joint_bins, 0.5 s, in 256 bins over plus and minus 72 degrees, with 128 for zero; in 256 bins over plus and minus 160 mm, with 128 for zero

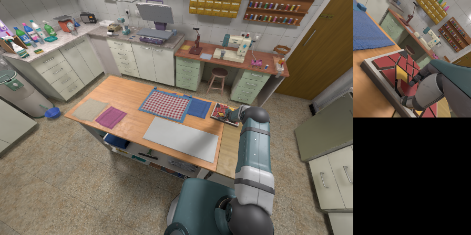R joints 0 74 72 -13 -3, 767 16 45, 16 -3 -99, 99 5 16, 16, tips 16 24 125, 16 68 126, 7 43 71. Torso joints 851. Base. Head 19 53. Camera 10 198 914, 57 20 -80, 33 -94 0

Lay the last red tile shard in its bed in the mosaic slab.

128 128 128 128 128 55 127 126 128 128 131 128 128 128 131 128 128 128 128 128 128
